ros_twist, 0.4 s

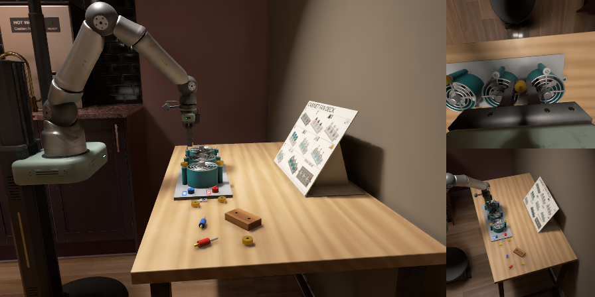R 509 31 120, 0 0 -100, -1 100 0, 23. Camera 559 -1179 374, 7 97 -23, 100 -7 -2

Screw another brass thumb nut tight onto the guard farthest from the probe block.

twist: {linear: {x: -0.033, y: 0.147, z: -0.023}, angular: {x: 0.00, y: 0.00, z: 1.26}}
gripper: {position: 0.000}
